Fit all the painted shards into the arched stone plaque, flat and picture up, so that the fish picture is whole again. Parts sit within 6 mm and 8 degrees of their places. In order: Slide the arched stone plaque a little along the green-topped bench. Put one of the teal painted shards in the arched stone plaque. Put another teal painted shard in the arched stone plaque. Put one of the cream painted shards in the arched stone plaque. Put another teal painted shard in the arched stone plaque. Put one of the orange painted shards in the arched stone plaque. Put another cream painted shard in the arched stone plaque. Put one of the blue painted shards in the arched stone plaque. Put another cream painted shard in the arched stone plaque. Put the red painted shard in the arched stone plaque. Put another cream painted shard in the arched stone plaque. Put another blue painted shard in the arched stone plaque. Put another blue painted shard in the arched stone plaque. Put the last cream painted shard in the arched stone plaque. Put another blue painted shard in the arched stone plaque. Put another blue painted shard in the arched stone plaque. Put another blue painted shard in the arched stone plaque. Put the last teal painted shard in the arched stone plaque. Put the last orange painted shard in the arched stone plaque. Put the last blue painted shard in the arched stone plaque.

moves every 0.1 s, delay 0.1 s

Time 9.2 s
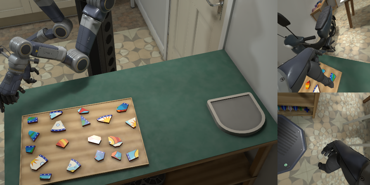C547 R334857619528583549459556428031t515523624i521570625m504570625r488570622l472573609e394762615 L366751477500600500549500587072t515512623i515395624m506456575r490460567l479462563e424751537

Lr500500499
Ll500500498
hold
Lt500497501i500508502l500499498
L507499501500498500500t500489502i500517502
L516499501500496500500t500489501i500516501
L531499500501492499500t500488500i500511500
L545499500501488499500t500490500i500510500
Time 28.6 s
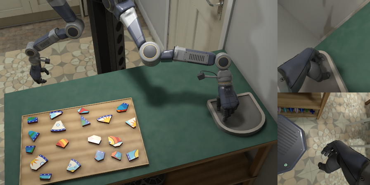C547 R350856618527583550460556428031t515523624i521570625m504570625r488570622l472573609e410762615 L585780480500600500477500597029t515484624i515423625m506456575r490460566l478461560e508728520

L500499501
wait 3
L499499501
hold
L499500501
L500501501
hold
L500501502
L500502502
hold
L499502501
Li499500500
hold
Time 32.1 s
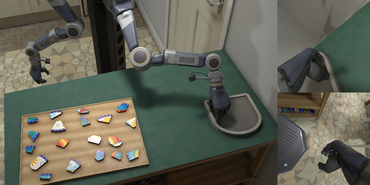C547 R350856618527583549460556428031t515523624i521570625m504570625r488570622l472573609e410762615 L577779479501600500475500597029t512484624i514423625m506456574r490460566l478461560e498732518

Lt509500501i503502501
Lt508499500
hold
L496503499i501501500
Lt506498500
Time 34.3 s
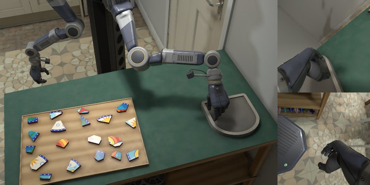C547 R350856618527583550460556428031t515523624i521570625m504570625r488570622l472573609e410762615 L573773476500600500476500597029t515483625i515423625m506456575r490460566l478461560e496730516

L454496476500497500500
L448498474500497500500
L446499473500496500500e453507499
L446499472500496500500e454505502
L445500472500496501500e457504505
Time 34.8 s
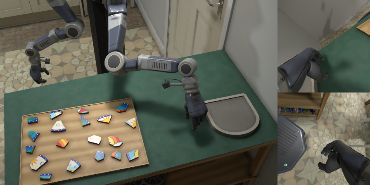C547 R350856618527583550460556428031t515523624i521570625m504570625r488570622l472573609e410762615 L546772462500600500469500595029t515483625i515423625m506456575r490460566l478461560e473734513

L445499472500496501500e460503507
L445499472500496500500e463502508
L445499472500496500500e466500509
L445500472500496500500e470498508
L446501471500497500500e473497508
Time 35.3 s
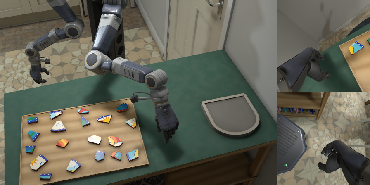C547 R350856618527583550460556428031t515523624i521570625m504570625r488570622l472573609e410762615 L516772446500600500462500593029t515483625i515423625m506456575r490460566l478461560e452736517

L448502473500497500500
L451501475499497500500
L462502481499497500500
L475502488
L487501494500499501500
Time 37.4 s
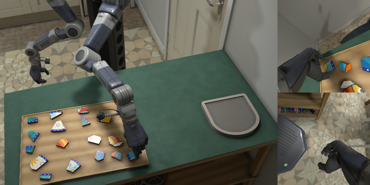C547 R350857618527583550460556428031t515523624i521570625m504570625r488570622l472573609e410762615 L490776431500600500457500590029t515483625i515423625m506456575r490460566l478461560e440735521

L501513502
L501510501
L500505501t500495500i500504500
L499502501t500488500i500512500
Lt500494499i501505500m500500499r500500499l501500499
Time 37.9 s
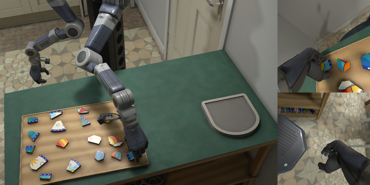C547 R350857618527583550460556428031t515523624i521570625m504570625r488570622l472573609e410762615 L490781431500600500458500591028t515483625i515424625m506456574r490460566l478461560e441737522

L500500501i500503500m501500500r500500499l501500500
Lt500497499i500504499
Lt500492499i500509499m500500499r500500499l500500499
Lt501487498i502513497m500500497r500500497l500500497
Li502513497
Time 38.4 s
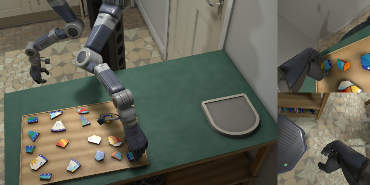C547 R350857618527583550460556428031t515523624i521570625m504570625r488570622l472573609e410762615 L490782431500600500458500591018t515476624i515430626m507456574r490460565l479461559e441737523

Lt501488497m500500497r500500497l501499497
L500499502m500500497r500500497
L500495502m500500497l501499498e497496499
L500489501m500500497r500500497l500500498
L500484501
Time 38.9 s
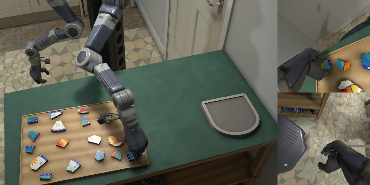C547 R350857618527583550460556428031t515523624i521570625m504570625r488570622l472573609e410762615 L490781431500600500458500591017t515475624i515431625m507456569r490460561l479460555e441737522

L501482502m500500497r500499497l500500498
L506482504
L514484509m500500497l500499498
L529489517500501500500
L541493524500502500500m500499498r499499499l500499499
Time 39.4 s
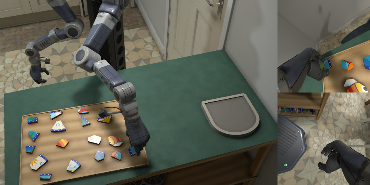C547 R350857618527583550460556428031t515523624i521570625m504570625r488570622l472573609e410762615 L493773433500600500458500591017t515475624i515431625m507456565r490459557l479460552e441734521

L551497530500503500500e517503494
L556498532500503500500e522502492
L557499533500503500500r500498499e528502491
L557499534500503500500e532501491
L558499534500503500500e536499491
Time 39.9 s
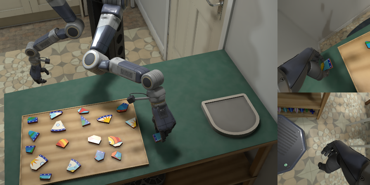C547 R350856618527583550460556428031t515523624i521570625m504570625r488570622l472573609e410762615 L520771448500600500462500593017t515475624i515431625m507455563r490458556l478459551e451736517

L558499533500503500500e540497491
L557499533500503500500e543496493
L556499534500503500500e546494495
L557500534499503500500e549493499
L556501533499502500500e551492503
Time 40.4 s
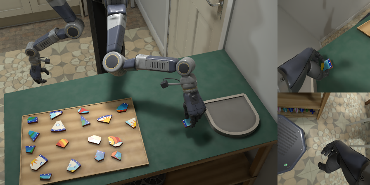C547 R350857618527583550460556428031t515523624i521570625m504570625r488570622l472573609e410762615 L551771466500600500467500595017t515475624i515431625m507455563r490457556l478459551e474734513

L554501531500502499500e550491506
L548501529500502499500e546490508
L535502522500502500500
L522501514
L510500507
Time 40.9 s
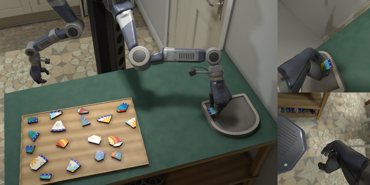C547 R350856618527583550460556428031t515523624i521570625m504570625r488570622l472573609e410762615 L578773481500600500472500596017t515475624i515431625m507455563r490457556l478459551e499729516

L503499503
L500499501
hold
hold
hold
hold
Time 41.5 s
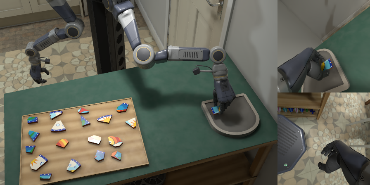C547 R350857618527583550460556428031t515523624i521570625m504570625r488570622l472573609e410762615 L581773483500600500472500596017t515475624i515431625m507455563r490457556l478459551e502729517

hold
Lt502488498
L499499501
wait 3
L499500501500499500500
L499502500500498500500
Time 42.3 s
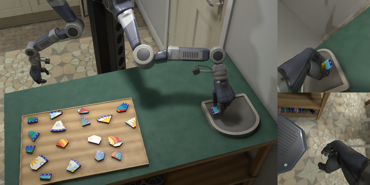C547 R350857618527583550460556428031t515523624i521570625m504570625r488570622l472573609e410762615 L581773483500600500472500596018t516476625i515431625m507455563r490457556l478459551e502729517

L499503499499497500500
L499503499499497500500
L500503500
L500504501
L500507502
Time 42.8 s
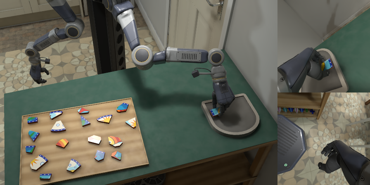C547 R350857618527583550460556428031t515523624i521570625m504570625r488570622l472573609e410762615 L580775482500600500468500595018t516476625i515431625m507455563r490457556l478459551e500730517

L500510502
L500508501
L499503501
L499500501
L499501501t501491498i501509498
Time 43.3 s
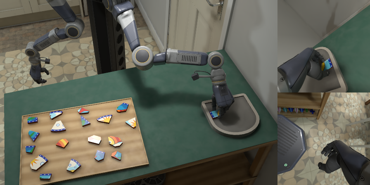C547 R350856618527583550460556428031t515523624i521570625m504570625r488570622l472573609e410762615 L581779482500600499468500595018t516476625i515431625m507455563r490457556l478459551e500731518

Lt500497499i500503499
Lt500501500i500499500
Lt500502500i500498500
Lt500503500i500497500
Lt500504500i500496500
Lt500505500m500501505r500502503l500500503
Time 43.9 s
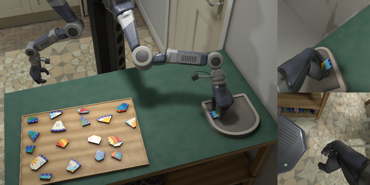C547 R350857618527583550460556428031t515523624i521570625m504570625r488570622l472573609e410762615 L580780482500600500468500595021t516478624i515428625m507455563r490457556l478459551e500732518

Lt499505500m500502507r500501503l500501503
Lt499504500m500502507r500502506l501502506
Lm499500506r500501504l500501503
Ll500500503
Lm500499503r500500502l500500502
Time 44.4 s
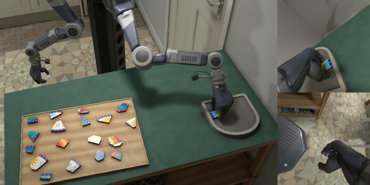C547 R350857618527583550460556428031t515523624i521570625m504570625r488570622l472573609e410762615 L580780482500600500468500595026t515483624i515425625m506457572r490459562l478460556e500732518

Lt499500500r500500502
L500498501r500500502
L500495501r500500502l501500501
L500491501t500499500
L500488501
L498486501t501502500i500497500r500501501l500501501
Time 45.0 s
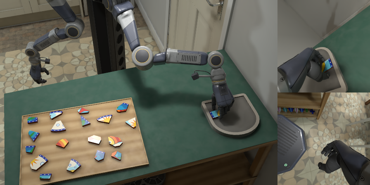C547 R350856618527583550460556428031t515523624i521570625m504570625r488570622l472573609e410762615 L581778482500600500468500595027t515483624i515425625m506456574r490459565l479460559e500731518

L493486500500501500500t500502500
L485487498500502500500t500502500
L471490494500504500500
L457494491500506500500e467507492
L448496489500508500500e459509493
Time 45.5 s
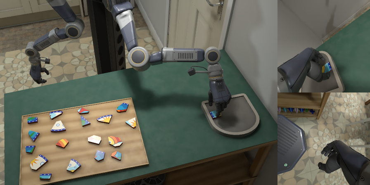C547 R350856618527583550460556428031t515523624i521570625m504570625r488570622l472573609e410762615 L574772480500600500471500596030t515484624i515422625m506456574r490460566l478461560e495731516

L444498488500509500500e457511497
L442500488500509500500
L442500488501508501500
L442499487501508501500
L442499487500509500500e459508509
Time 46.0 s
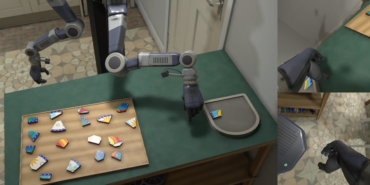C547 R350857618527583550460556428031t515523624i521570625m504570625r488570622l472573609e410762615 L544771473500600500486500599030t515484624i515422625m506456574r490460566l478461560e471738515

L441499487500509500500
L441499487500509501500
L441499487500508501500
L442499487500508500500e466504517
L442499487500509500500e469502517
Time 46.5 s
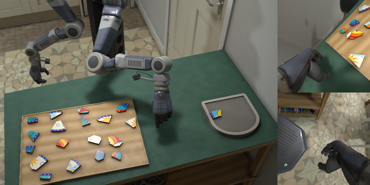C547 R350857618527583550460556428031t515523624i521570625m504570625r488570622l472573609e410762615 L512771465500600500502500600030t515484624i515422625m506456574r490460566l478461560e450742523

L442499487500509501500e472502518
L442499487500509501500e474501518
L442500488500509500500e476500517
L442501487500508500500
L442501487500508500500
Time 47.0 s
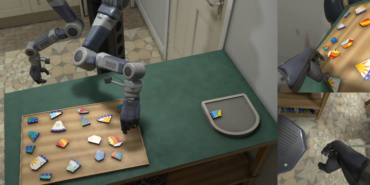C547 R350857618527583550460556428031t515523624i521570625m504570625r488570622l472573609e410762615 L480771458501600500519500598030t515484624i515422625m506456574r490460566l478461560e435743532

L445502488500508500500
L451502489500507501500
L464502492499505501500
L477502496499504500500e493497504
L489501499
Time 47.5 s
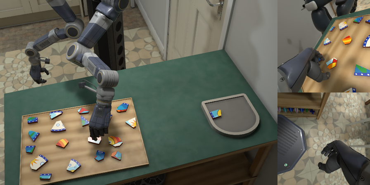C547 R350857618527583550460556428031t515523624i521570625m504570625r488570622l472573609e410762615 L453773451500600500531500595030t515484624i515422625m506456574r490460566l478461560e428743539

L496500500
hold
hold
hold
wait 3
L501499501
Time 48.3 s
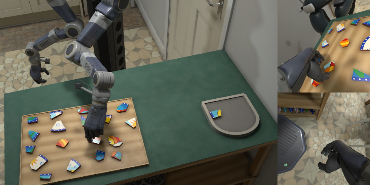C547 R350857618527583550460556428031t515523624i521570625m504570625r488570622l472573609e410762615 L449773451501600500533500594030t515484624i515422625m506456574r490460566l478461560e426742540

L502499500
hold
hold
hold
L500503501
L500506501500501501500
